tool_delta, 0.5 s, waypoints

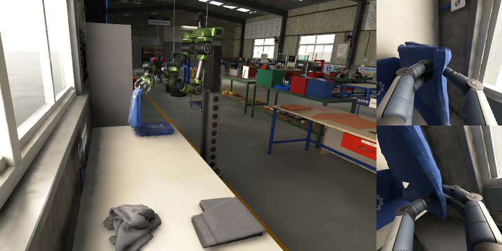R -454 334 2271, -63 67 -39, -74 -67 5, 3, tips 0 -10 142, 12 10 145, -12 11 145. L -386 334 2086, -65 69 -32, -70 -70 -10, 3, tips 0 9 142, 12 -10 145, -12 -12 145. Base. Camera 746, 1 28 96, 100 -3 0

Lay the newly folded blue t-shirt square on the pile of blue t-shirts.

R501499499499500500497t500525486i500480491m500479490 L501500500500500500497t500476486i500520491m500520490 B498434500
